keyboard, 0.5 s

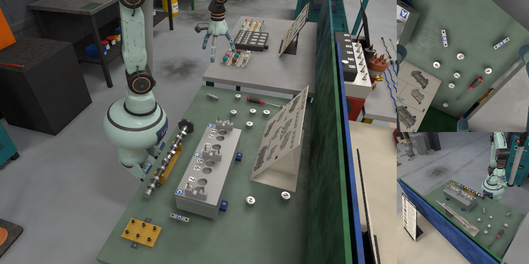R 74 555 1193, 0 100 0, 27 0 96, 142, tips 0 -82 147, 71 41 147, -71 41 147. Base. Camera 945, -1 66 75, 100 2 0

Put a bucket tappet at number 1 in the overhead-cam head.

B 22 52 -2.9
